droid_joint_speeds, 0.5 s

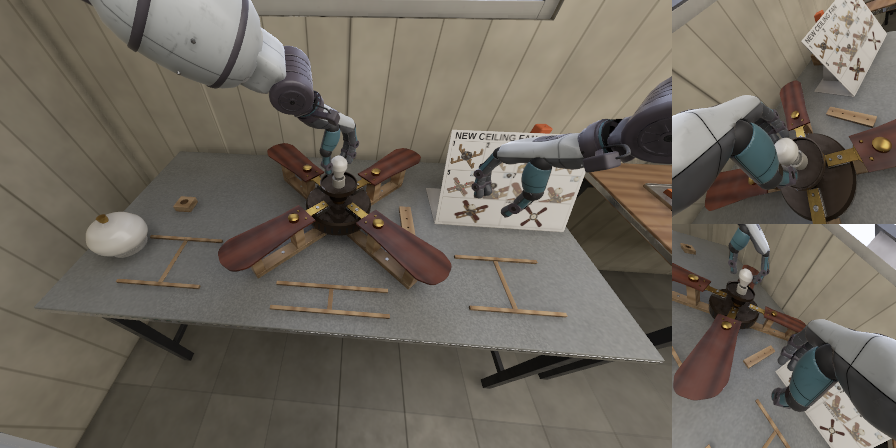R joints 146 71 -119 124 81 -48 25, 647 -260 274, 1 0 -100, 85 52 1, 43, tips 21 26 153, 34 90 154, 9 90 155. L joints 157 29 -146 107 84 -22 51, 772 101 242, 0 0 -100, -88 47 0, 54, tips 22 -21 153, 34 -95 155, 9 -95 155. Torso joints 428. Base. Camera 217 13 619, 66 11 -75, 16 -99 0

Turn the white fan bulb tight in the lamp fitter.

[0.00, 0.00, 0.00, 0.00, 0.00, 0.00, -0.01, 0.64, 0.000, 0.000, 0.000, 0.000, 0.000, 0.000, 0.000, 0.000, 0.000, -0.27, 0.05, 0.49, 0.09, -0.52, -1.16, 1.43, 0.54, 0.000, 0.000, 0.000, 0.000, 0.000, 0.000, 0.000, 0.000, 0.000, 0.001, 0.000, 0.000, 0.000]
